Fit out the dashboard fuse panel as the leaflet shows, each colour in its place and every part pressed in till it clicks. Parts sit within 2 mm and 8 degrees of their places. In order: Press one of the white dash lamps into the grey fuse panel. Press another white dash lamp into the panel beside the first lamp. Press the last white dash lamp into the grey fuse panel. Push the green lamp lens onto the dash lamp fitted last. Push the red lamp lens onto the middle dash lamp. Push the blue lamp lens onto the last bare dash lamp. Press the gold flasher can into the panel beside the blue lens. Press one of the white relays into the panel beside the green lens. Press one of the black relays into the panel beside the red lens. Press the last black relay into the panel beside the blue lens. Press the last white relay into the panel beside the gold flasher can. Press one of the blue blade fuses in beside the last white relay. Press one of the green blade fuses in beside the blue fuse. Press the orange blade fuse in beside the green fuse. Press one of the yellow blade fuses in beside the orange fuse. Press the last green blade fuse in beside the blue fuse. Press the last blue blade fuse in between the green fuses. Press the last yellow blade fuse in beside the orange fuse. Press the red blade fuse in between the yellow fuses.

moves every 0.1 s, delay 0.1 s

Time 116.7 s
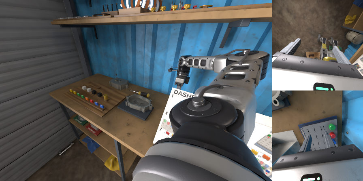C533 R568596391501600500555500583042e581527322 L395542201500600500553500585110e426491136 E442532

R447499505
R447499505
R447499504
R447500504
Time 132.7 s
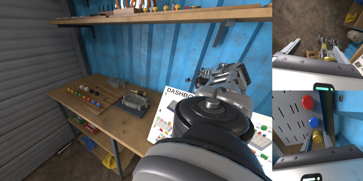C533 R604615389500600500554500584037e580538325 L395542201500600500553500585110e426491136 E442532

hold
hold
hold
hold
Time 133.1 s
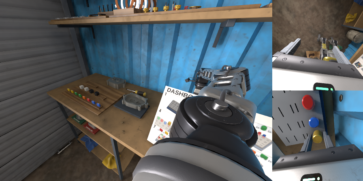C533 R604615389500600500555500584037e580540324 L395542201500600500553500585110e426491136 E442532

hold
R500499500
R499493500
R499485500
R499474500e507491493
R495466499500500500503e508490491
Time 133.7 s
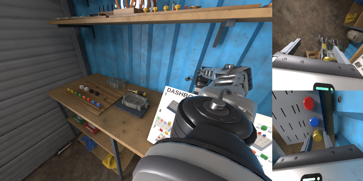C533 R603612389500600500554500584037e581538323 L395542201500600500553500585110e426491136 E442532

R477472499
R458482499
R448490501
R447494504
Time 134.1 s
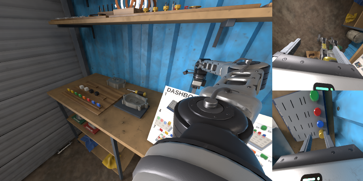C533 R594600389500600500554500584040e585533319 L395542201500600500553500585110e426491136 E442532

R447497506
R447498507e490502513
R447498508e487505516
R448498508e485505517
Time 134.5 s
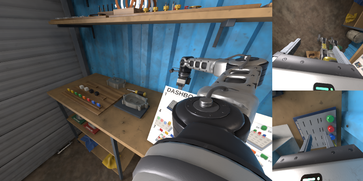C533 R571598392500600500554500584040e583531321 L395542201500600500553500585110e426491136 E442532

R448499508
R447499508
R447500507
R447501506
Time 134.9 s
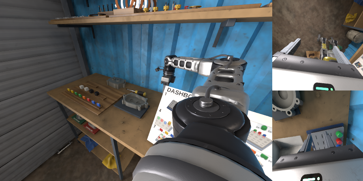C533 R545597396500600500555500584040e572534331 L395542201500600500553500585110e426491136 E442532

R447501506
R448500505
R448500502500499500500
R447501500
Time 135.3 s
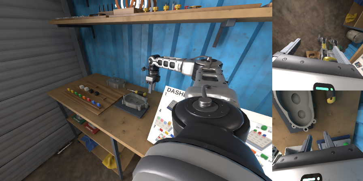C533 R522597398500600500554500584040e560537339 L395542201500600500553500585110e427491136 E442532

R447501498
R447501497
R448501494e466503511
R448501492e465501509
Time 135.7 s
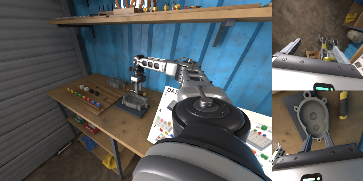C533 R498598397500600500554500584040e545540345 L395542201500600500553500585110e426491136 E442532

R448501491e464503507
R450502489e465502505
R459501490e470502503
R470501493
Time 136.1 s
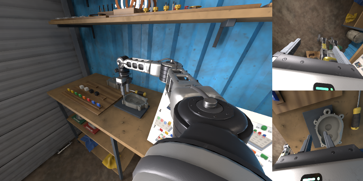C533 R476598393500600500554500584040e530541347 L395542201500600500553500585110e427491136 E442532

R480501495
R486501496
R493500498
hold
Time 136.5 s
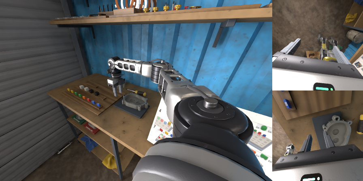C533 R468599391500600500554500584040e526542347 L395542201500600500553500585110e426491136 E442532

hold
hold
B505500500
B513500500
B522500500
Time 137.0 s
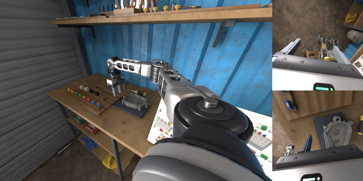C533 R468599391500600500554500584040e524542348 L395542201500600500553500585110e425491137 E442532

B531500500
B540500501
B547500501
B553500500
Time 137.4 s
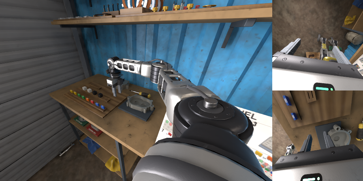C533 R468599391500600500554500584040e525542348 L395542201500600500553500585110e426491136 E442532

B559500500
B563500501
B566500501
B568500500
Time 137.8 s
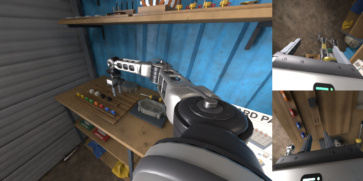C533 R468599391500600500554500584040e525542347 L395542201500600500553500585110e426491136 E442532

B569500500
B568500501
B566500501
B563500501
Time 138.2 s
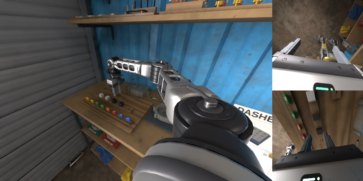C533 R468599391500600500554500584040e522542349 L395542201500600500553500585110e424491138 E442532

B559500500
B554500500
B548500500
B540500501
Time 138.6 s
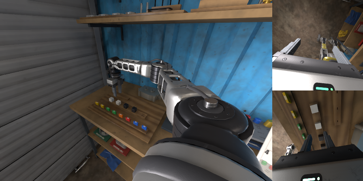C533 R468599391500600500554500584040e523542348 L395542201500600500553500585110e425491137 E442532

B532500501
B524500500
B515500500
hold
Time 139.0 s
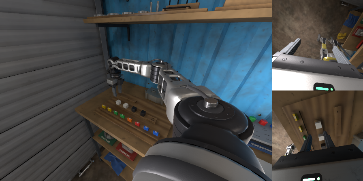C533 R468599391500600500554500584040e525542347 L395543201500600500553500585110e426491136 E442532

hold
hold
hold
hold
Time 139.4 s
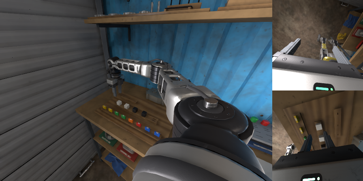C533 R468599391500600500554500584040e525542348 L395542201500600500553500585110e426491136 E442532

hold
hold
R500505502
R501512503
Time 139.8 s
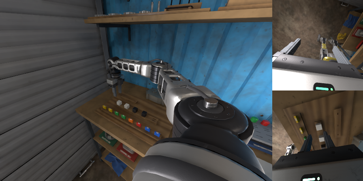C533 R468599391500600500554500584040e525542347 L395542201500600500553500585110e426491136 E442532

R501522504500501500500
R501529504
R500526502
R500517500
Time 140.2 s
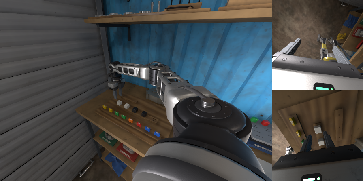C533 R468608392500600500555500584040e524545347 L395542201500600500553500585110e426491136 E442532

R500509500
R500505500
hold
hold
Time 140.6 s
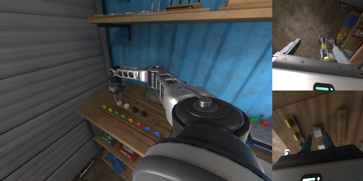C533 R468613392500600500555500584040e523547347 L395542201500600500553500585110e426491136 E442532

hold
R500506500
R500513501
R500516500
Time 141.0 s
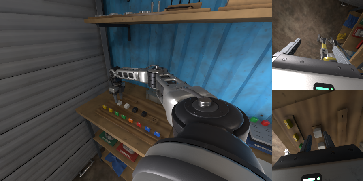C533 R468615393500600500555500584040e523547347 L395542201500600500553500585110e426491136 E442532

R500515500
R500510500
hold
hold
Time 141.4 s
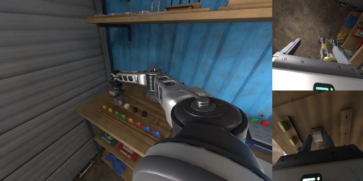C533 R468620392500600500555500584040e521550346 L395542201500600500553500585110e426491136 E442532

R501500500500500500460
hold
hold
hold
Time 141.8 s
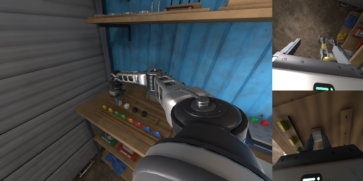C533 R468620393500600500555500584026e521550346 L395542201500600500553500585110e426491136 E442532

R500499500
R500494500
R501486500
R508476499
R518469499
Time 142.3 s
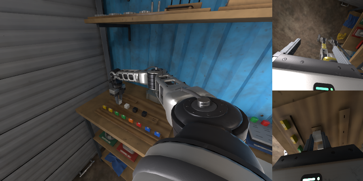C533 R470614392500600500554500584026e524547347 L395542201500600500553500585110e427491136 E442532

R532469498
R544474497
R550480496
R552485495
